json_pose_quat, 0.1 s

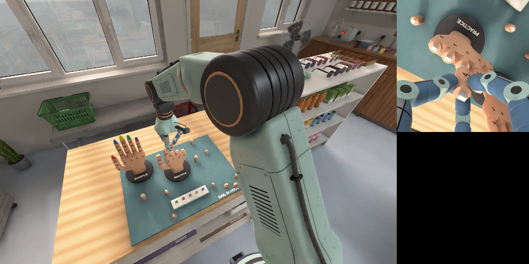R 509 78 221, 1 0 -100, -5 100 -1, 15, tips 0 -15 146, 12 7 146, -14 8 146. Base. Camera 47 173 712, 66 -32 -68, -44 -90 0
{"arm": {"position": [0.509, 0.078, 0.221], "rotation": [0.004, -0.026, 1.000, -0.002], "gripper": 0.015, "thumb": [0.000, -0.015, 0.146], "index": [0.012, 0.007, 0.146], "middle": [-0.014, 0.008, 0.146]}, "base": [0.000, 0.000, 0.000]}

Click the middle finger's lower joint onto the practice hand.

{"arm": {"position": [0.509, 0.078, 0.209], "rotation": [0.004, -0.024, 1.000, -0.003], "gripper": 0.000, "thumb": [0.000, 0.001, 0.138], "index": [-0.007, -0.004, 0.133], "middle": [0.006, -0.003, 0.134]}}
